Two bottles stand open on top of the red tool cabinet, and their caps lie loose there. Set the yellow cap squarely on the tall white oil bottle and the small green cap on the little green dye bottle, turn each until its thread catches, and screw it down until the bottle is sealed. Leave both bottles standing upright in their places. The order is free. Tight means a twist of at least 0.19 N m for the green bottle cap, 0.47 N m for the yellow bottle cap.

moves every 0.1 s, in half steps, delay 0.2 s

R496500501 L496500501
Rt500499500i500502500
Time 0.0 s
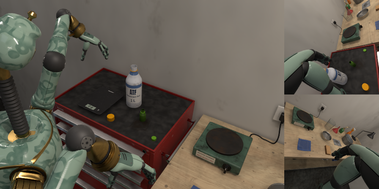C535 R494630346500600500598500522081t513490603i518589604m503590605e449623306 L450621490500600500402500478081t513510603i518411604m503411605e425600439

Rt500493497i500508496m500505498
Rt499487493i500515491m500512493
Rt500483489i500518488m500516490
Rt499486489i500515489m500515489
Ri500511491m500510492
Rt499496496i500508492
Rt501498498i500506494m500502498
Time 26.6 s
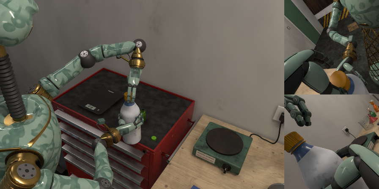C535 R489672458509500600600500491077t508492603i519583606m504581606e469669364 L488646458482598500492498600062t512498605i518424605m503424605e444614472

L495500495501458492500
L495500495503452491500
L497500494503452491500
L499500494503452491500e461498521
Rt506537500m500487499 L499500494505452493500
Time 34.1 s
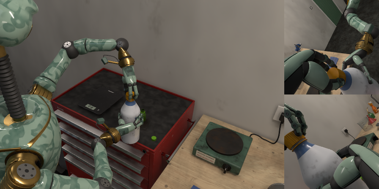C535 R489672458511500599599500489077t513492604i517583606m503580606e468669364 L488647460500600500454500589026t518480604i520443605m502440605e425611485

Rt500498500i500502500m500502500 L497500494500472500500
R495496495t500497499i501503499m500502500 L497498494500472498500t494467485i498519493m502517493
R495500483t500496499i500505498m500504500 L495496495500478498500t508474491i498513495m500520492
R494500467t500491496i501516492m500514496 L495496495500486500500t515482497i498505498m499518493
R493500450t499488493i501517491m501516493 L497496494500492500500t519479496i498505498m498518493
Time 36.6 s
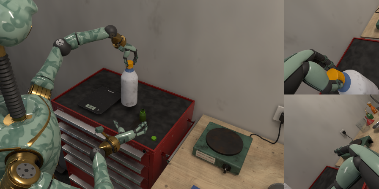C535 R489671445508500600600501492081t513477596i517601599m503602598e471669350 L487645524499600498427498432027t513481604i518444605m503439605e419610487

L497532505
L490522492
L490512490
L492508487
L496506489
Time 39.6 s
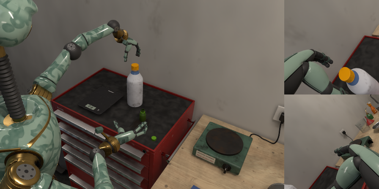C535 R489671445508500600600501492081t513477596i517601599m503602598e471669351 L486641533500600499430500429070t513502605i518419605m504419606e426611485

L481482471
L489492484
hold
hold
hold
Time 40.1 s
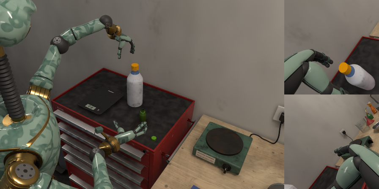C535 R489671445508500600600501492081t513477596i517601599m503602598e471668350 L480634526500600500430500429070t513502604i518420605m504419606e416606486

L495500493
L498504488500506502500
L509516480503518506500e518516507
L523532468504532509500
L533550456504548513500
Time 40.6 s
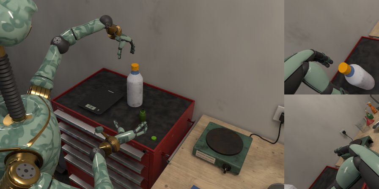C535 R489671445508500600600501492081t513477596i517601599m503602598e471669351 L481635526499600499429499430070t513502604i518420605m504419606e416606486

L541562444507564515500e530528507
L545572431509578515500e530536509
L543578421510588512500e530542509
L539582412511596506500e528544509
L534582407510600500500e526552510
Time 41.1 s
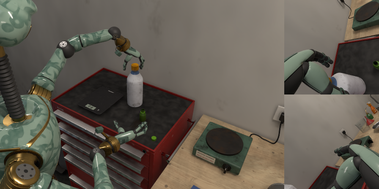C535 R489671445508500600600501492081t513477596i517601599m503602598e471668351 L490649513489599509404491473070t513502604i518420605m504419606e421613488

L528578404511600492500e522556510
L521572403509598484500e516554507
L518562405510592476500e511554506
L513550412509586470500e507554505
L508538421508576466500e503550504
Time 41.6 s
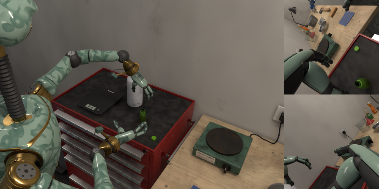C535 R489671445508500600600501492081t513477596i517601599m503602598e471669351 L500670490508597524420491559070t513502604i518420605m504419606e425625491

L504528430508564464500e501546504
Re501496504 L502518441508554464500e498542502
L500510453508544466500e500532500
L500506464507532470500e500524500
L497502472506522479500e498524498
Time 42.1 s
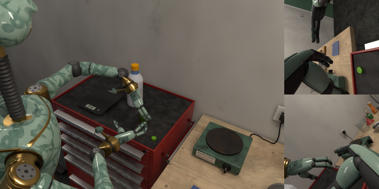C535 R489671445508500600600501492081t513477596i517601599m503602598e471668351 L504680470551585513474501596070t513502604i518420605m504419606e424638492

L497500482504514487500e502516498
L498500490501506494500
hold
hold
hold
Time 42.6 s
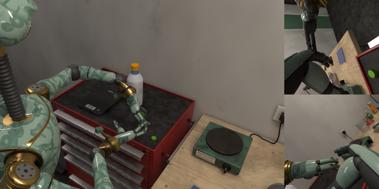C535 R489671445508500600600501492081t513477596i517601599m503602598e471668351 L505680464567574505493500600070t513502604i518420605m504419606e423642493

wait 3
L498498498
hold
hold
L497504496t500499500i500502500
L497530494t500496501i500503501
L497556494t500485501i500510501m500505500
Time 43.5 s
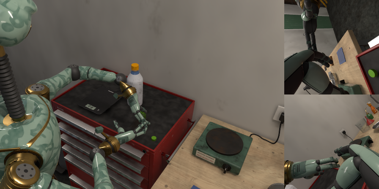C535 R489671445508500600600501492081t513477596i517601599m503602598e471668351 L505680464567574505493500600070t513502604i518420605m504419606e423642493

L497566496t500498500i500502500m500500499
L497566496502502500500t500488500i500509500m500504500
L497566496t499505499i500497499m500502500
L497562496
L495538497t500507499
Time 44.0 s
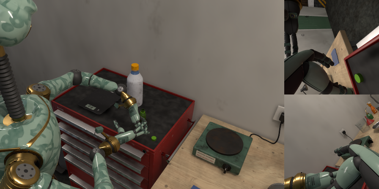C535 R489671445508500600600501492081t513477596i517601599m503602598e471668351 L505696464567574504493500600054t513491605i518429606m504422605e424647491

Li500498500
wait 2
L497498496
Lt500501500i499498500m500505499
Lt500505500i498494500m500519493
Lt500509500i496490500m501536475
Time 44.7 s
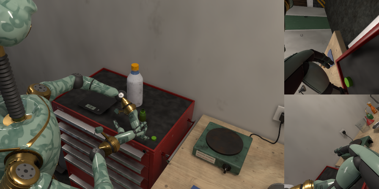C535 R489671445508500600600501492081t513477596i517601599m503602598e471668351 L505703464567574505493500600062t513498604i518423605m504423605e425651490

Lt500511499i496490499m501533463
Lm502519470
Lm501505484
Lm500502494
Lm500500496
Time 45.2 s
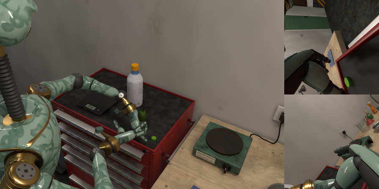C535 R489671445508500600600501492081t513477596i517601599m503602598e471668351 L505703464567574505493500600060t513509604i513412604m505463570e425651490

L497500496t500497501i499504501m500500497
L501504496t500489501i499512501
L508508497t500489501i500512500
L512512498t500488500i500509499
L516514497t500490500i500507500
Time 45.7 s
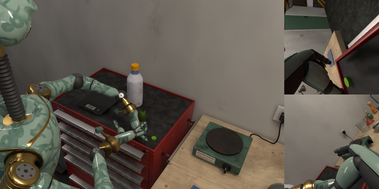C535 R489671445508500600600501492081t513477596i517601599m503602598e471668351 L505703464567574505493500600057t513509604i513416605m505464563e425652490

L516516499500498500500t500496500i500505500
L516516499t500495500
L514516498
L514518498
L512516498i500504500m500500499
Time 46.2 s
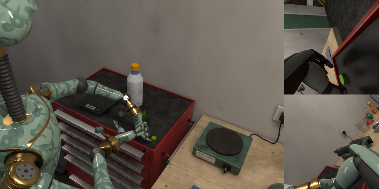C535 R489671445508500600600501492081t513477596i517601599m503602598e471668351 L510708464567575505493500600034t513493605i513431605m505464563e430655486

L509514496t501493499i501509499m500500498
L508510497t500499500i500499500m500499500
L504506497m500500501
Lm500500501
Lt500502500
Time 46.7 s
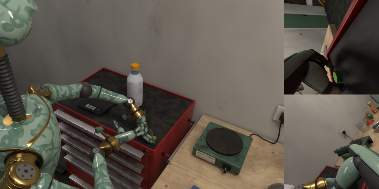C535 R489671445508500600600501492081t513477596i517601599m503602598e471668351 L515712464567574505493500600025t513487604i513437605m505464562e435658482

hold
hold
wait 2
Lt501501500e512488498
Le516480497
Lt501500500e515482495
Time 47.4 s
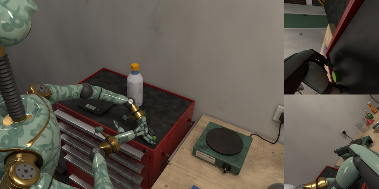C535 R489671445508500600600501492081t513477596i517601599m503602598e471668351 L515713464567574505493500600030t512490604i513431605m505464563e435659481

Lt500495500i500505500
hold
Lt500495500i500505500
Lt500496500i500505500
Lt500496500i500505500
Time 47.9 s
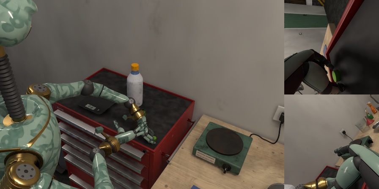C535 R489671445508500600600501492081t513477596i517601599m503602598e471668351 L515713464567574505493500600026t512487604i513435605m505464563e437655482

Lt500496500i500505500
Lt500496500i500505500
Lt500496500i500505500
Lt500496500i500506500
Lt500496500i500506500
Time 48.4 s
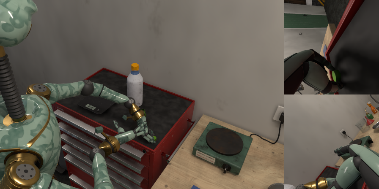C535 R489671445508500600600501492081t513477596i517601599m503602598e471668351 L515713464567574505493500600017t512482604i513441605m505464563e437655482

Lt501495500i501506500
Lt501499500i501503500
Lt501495499i501507498m500500499
Lt501490497i502511496m500500497
Lt501487496i502513495
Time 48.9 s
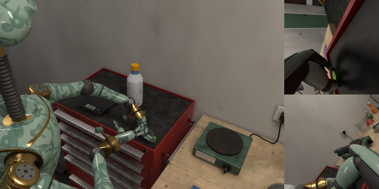C535 R489671445508500600600501492081t513477596i517601599m503602598e471668351 L515713464567574505493500600012t512479605i513445606m505464563e437655482

Lt501491498i501508498m500500497
Lt500495499i500504499m500500497
hold
Lm500500497
Lt501495499
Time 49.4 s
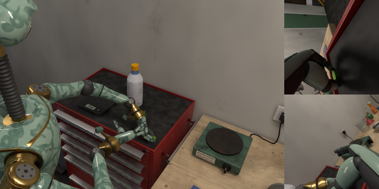C535 R489671445508500600600501492081t513477596i517601599m503602598e471668351 L515713464567574505493500600011t512478604i513447605m505463558e437655482

hold
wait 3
L495486497500494500500
L496466499500486500500
L493454507502472500500
L487454517502452500500
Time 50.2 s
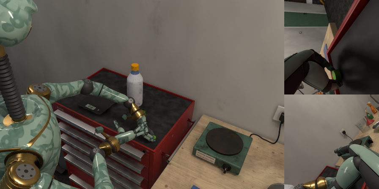C535 R489671445508500600600501492081t513477596i517601599m503602598e471668351 L515712464566575506491500600011t513478604i513446605m505463556e436654483

L485460521500444500500
L487468517498446498500t500494498i501507498
L491474516498446498500t500492498i501508498m500499499e537414471
L492476522500442500500t500491498i501509497m500499498e543420456
L489476528502438502500t501490498i502510497e542432448
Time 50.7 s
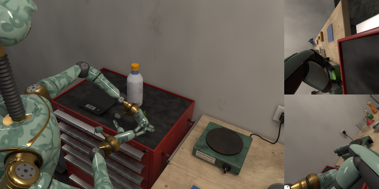C535 R489671445508500600600501492081t513477596i517601599m503602598e471668351 L512701470559574532452500588011t513478604i513447605m505463556e434635487

L487476531502436502500t501491498i501508497m500500498
L489476530502434500500t501490498i501509498
L489478528502434500500t501489497i501510497
L488478526500436500500t501488497i502511497
L491478528500436500500t501489497i502512496e531488436
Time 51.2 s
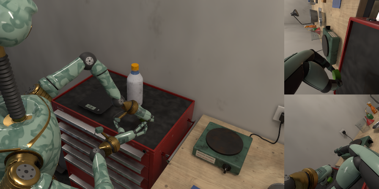C535 R489671445508500600600501492081t513477596i517601599m503602598e471668351 L509694480528574561409500541010t512477604i513447605m505462553e444616473

L491478530500436500500e528500442
L490478534500436500500e524508453
L487478539500436500500e521518472
L481484544500442500500t501490498i501510497
L478492547500454500500t501491498i501509498
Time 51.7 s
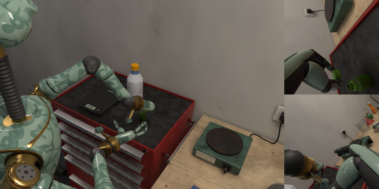C535 R489671445508500600600501492081t513477596i517601599m503602598e471669351 L506688490488574566402500482010t512477604i513447605m505463553e451612457

L482508536500474500500t501495499i501505499
L487520519i501505499m500500501
L491516506500498500500t501496499m500500502
hold
Lt500495499
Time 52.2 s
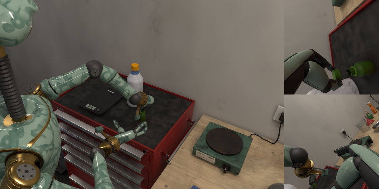C535 R489671445508500600600501492081t513477596i517601599m503602598e471668351 L503689499470574560411500455011t513478604i513447606m505463553e453617458

hold
hold
L496506499504500497500
L496514499506500497500
L495516497
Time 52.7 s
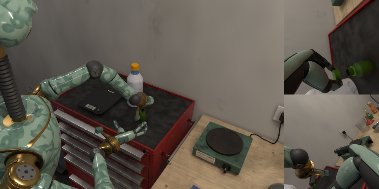C535 R489671445508500600600501492081t513477596i517601599m503602598e471668351 L503690499470574560411500455011t513478604i513447606m505463555e453618458

L495516497
L495514497
L497510496
L495506497
hold
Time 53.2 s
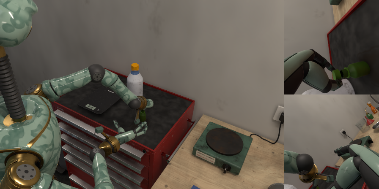C535 R489671445508500600600501492081t513477596i517601599m503602598e471668351 L503694499471573561411502455011t512478604i513447606m505463555e455621457

hold
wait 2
L496500499
L496502499
L496504499
L495506497
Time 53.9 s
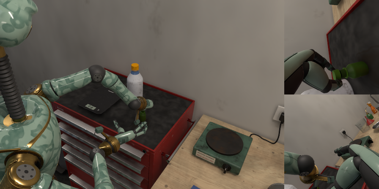C535 R489671445508500600600501492081t513477596i517601599m503602598e471668351 L502695499471573561411502455011t512478604i513447606m505463555e455622457

L495508497
L495508497
L495508497
L497506496
L497504496t502494499m500500501
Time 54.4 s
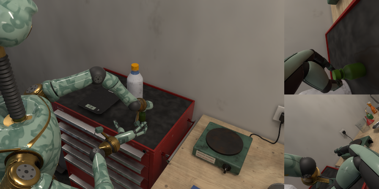C535 R489671445508500600600501492081t513477596i517601599m503602598e471668351 L502697500471573561411502455011t512478604i513447606m505463555e455624457

Lt502493499i501507498
Lt502492498i501508497m500500499
Lt502491498i501509497
Lt501495499i500504499m500500499
Lt500500501i500499501m500500501
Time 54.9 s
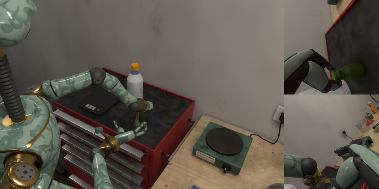C535 R489671445508500600600501492081t513477596i517601599m503602598e471668351 L502698499471573562411502455011t512478604i513447605m505463555e456625457

Lt500502500i500498500
Lt500503500i500497500
Lt501504500i500496500
Lt501505500i500493500m500500502
Lm500499503
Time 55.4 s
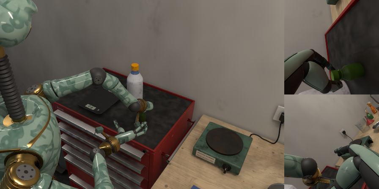C535 R489671445508500600600501492081t513477596i517601599m503602598e471668351 L503698499471573561411502455015t511481604i513444605m506463555e456625457

Lt501501500m500500505
hold
Lm500501504
L495498497
L495498495
hold
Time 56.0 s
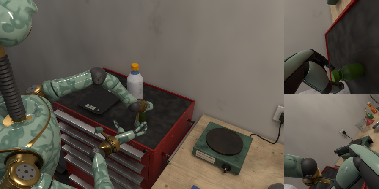C535 R489671445508500600600501492081t513477596i517601599m503602598e471668351 L502698499471573561411502455021t512484604i513438605m506463560e456625457

L497496494
hold
L495498497
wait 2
L495498497t500496500i500504500
L495496495t500495500i500505500
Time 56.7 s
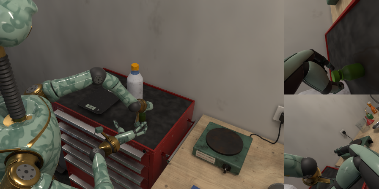C535 R489671445508500600600501492081t513477596i517601599m503602598e471668351 L502698499471573561411502455021t512484604i513438605m506463562e456624457

Lt500495500i500505500
L495496497t500496500i500505500
Lt500496500i500505500
Lt500496500i500505500
Lt500497499i500504499
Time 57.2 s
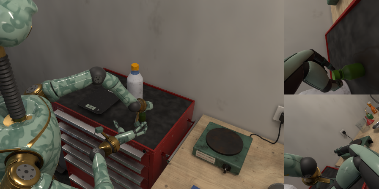C535 R489671445508500600600501492081t513477596i517601599m503602598e471668351 L502697499471573561411502455013t513479604i513443605m506463562e456624457

Lt501491497i502509497m500500498
Lt501486496i502514495m500500497
Lt501485496
Lt501485496i502514496m500500497
hold
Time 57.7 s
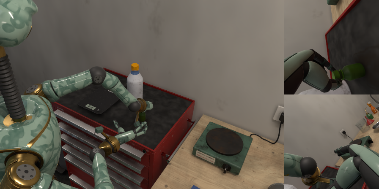C535 R489671445508500600600501492081t513477596i517601599m503602598e471668351 L502697499471573561411502455010t513477604i513446605m506463560e455624457

Lm500500497
Li502514495
Rt500502502i500493503m500496503 Lt502483495i503516494m500500497
Rt500511506i500478506m500488507 L495502497t502481494i503518493
Rt500512507m500488507 L494506499500502500500t502479493i502519493m500500498
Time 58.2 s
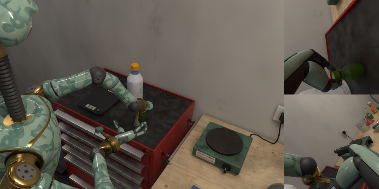C535 R489671445508500600600501492081t513477596i517600599m503601598e471668351 L502697499471573561411502455009t513477604i513447605m506463556e455624457

Rt500510505m500488504 L494506499500514498500m500499498
Rt500506502i500496500m500488501 L494506499500526498500t503479493i503519493
Rt500512502m500489500 L491504497500540500500
Rm500495500 L491504497500550502500
Rm500496500 L489506498500554502500
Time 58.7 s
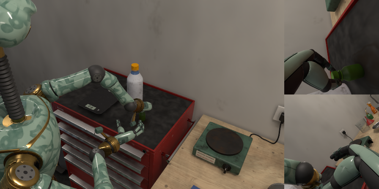C535 R489671445508500600600501492077t512491603i517578605m503583605e471668351 L502698499480573565405503468009t512476604i513447605m506462553e455622458

Ri500498500m500499500 L487506498498556500500
Rt500507501i500494501m500496500 L489506498498556500500
R498500500500502498500t500501500i501500500m500499500 L490504500500556500500
L492506499498556500500
R500502498i500503500 L494506499498556500500
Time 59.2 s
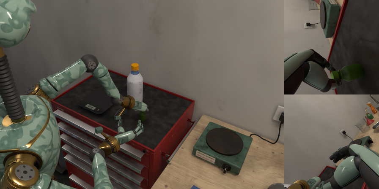C535 R489671445508500600600500492061t513502605i517574606m504577605e471668351 L501698499514573567402503518009t511476604i513447605m506462553e447618470

L492506499500556502500
L491506497500554502500
L493506497498540500500
L492506501500524500500t506480493
L497508494500518502500
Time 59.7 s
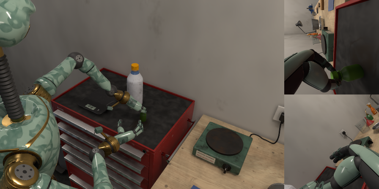C535 R489671445509500600600500491064t513501605i518577606m504577605e471669351 L502698498543573552420503561009t511476604i513447605m506462553e429625489

L498510490500516502500
L493506505502512502500
L490504510503512504500
R500500500 L491504506500514502500
L492506503500524502500
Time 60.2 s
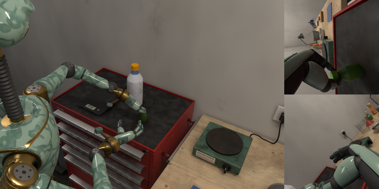C535 R489671445509500600600500491064t513501605i518577606m504577605e471669351 L502698498552573544432503574009t511475604i513446605m506462553e417640495

L492504501500536500500
L493484497500530498500
L495458493500514500500
L493436475500498500500
L487428450500486500500
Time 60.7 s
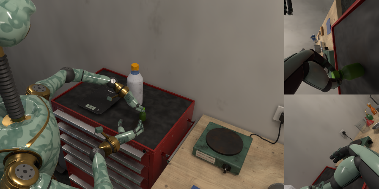C535 R489671446509500600600500491064t513501605i518577606m504577605e471669351 L501696499560573531451503587009t514476604i513446605m506462553e414646495

L483434436500478500500
L483448436500474500500
L485456438500474500500t500481493
R500502500500502500500 L486456433500470500500
L487450427498462500500
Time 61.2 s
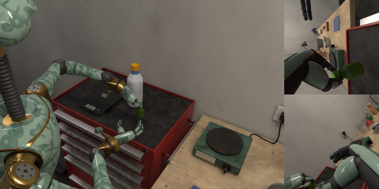C535 R489671445509500600600500491064t513501605i518577606m504577605e471669351 L497680487554573541438502578009t515476604i513446605m506462553e407637496

L488444423498458498500
L486442421500460498500
L483446426500468498500
L482452434500476500500e567478476
L485464450500484500500
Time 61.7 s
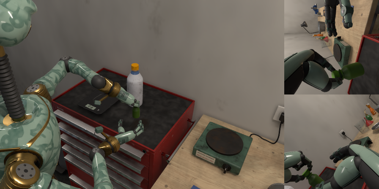C535 R490671445510500600600500490064t513501605i518577606m504577605e471669351 L493667470539573556417502555009t514475604i513446605m506462553e416633495

L490476465
L493488481
hold
hold
Lt500481494i504521492
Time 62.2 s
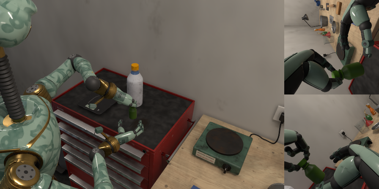C535 R489671445510500600600500490064t513501605i518577606m504577605e471669352 L490658458532573560411503545009t514475604i513446605m506462553e427628490

hold
hold
R499500496
R499500496 L499500496
Lt506480493
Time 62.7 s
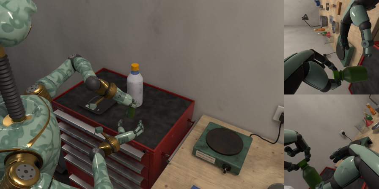C535 R490671445510500600600500490064t513501605i518577606m504577605e471669351 L490658458532573560411503545008t510476604i517448606m506462553e428628490

hold
Lt508480493
hold
hold
hold
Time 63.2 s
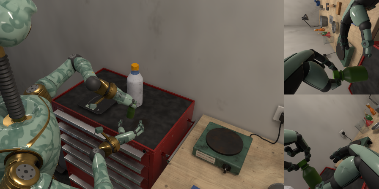C535 R490671445510500600600500490064t513501605i518577606m504577605e471669351 L490658458532573560411503545008t511476604i518448606m506462553e428628490

hold
hold
R498498500m500499500
R498500523t500504500i500496500m500495500
R498500545 Lt505479493
